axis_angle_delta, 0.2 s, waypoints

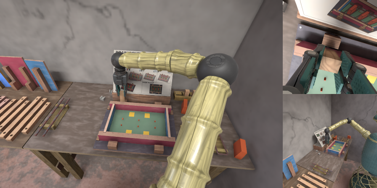R 776 -81 916, 0 0 -100, -7 -100 0, 30. Base. Camera 117 -200 1492, 75 -1 -67, 1 -100 3

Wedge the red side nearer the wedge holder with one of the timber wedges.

position: -0.1 -0.1 -2.2; rotation: -0.11 -0.76 -0.64 0.1; gripper: 1.9
base: 0.0 0.0 0.0
